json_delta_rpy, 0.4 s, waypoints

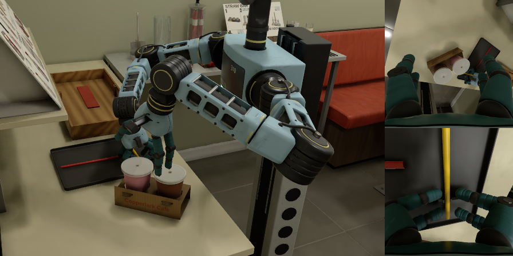R 386 -74 8, -22 -5 -97, -95 -22 23, 18, tips 19 -17 109, 19 17 109, -19 17 109, -19 -17 109. L 428 285 272, 22 -27 -94, 60 -72 35, 112, tips 19 65 131, 19 -66 132, -19 -66 131, -19 66 131. Base. Camera 544 1107 769, -24 -85 -47, -97 24 5

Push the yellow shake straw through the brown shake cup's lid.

{"right": {"position": {"x": 0.7, "y": -0.5, "z": -6.5}, "rotation": {"roll": 0.1, "pitch": -0.2, "yaw": 0.0}, "grip": 0.15, "thumb": {"thumb_x": 0.0, "thumb_y": 2.5, "thumb_z": 0.0}, "index": {"index_x": 0.0, "index_y": -2.4, "index_z": 0.1}, "middle": {"middle_x": 0.0, "middle_y": -2.5, "middle_z": 0.1}, "ring": {"ring_x": 0.0, "ring_y": 2.4, "ring_z": 0.1}}, "left": {"position": {"x": -0.1, "y": -0.2, "z": 0.0}, "index": {"index_x": 0.0, "index_y": 0.1, "index_z": 0.1}, "middle": {"middle_x": 0.0, "middle_y": -0.5, "middle_z": 0.5}, "ring": {"ring_x": 0.0, "ring_y": -0.2, "ring_z": 0.6}}, "base": {"forward": -0.1, "left": 0.0, "turn_left": 0.0}}
